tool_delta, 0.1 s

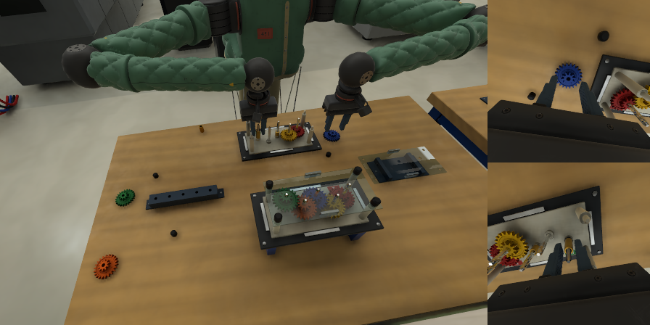R 23 534 547, 0 100 0, -99 0 -15, 24. L 288 539 562, 0 100 0, -100 0 -9, 41. Camera 587, -4 79 61, 100 5 0

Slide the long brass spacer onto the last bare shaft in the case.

R500501489
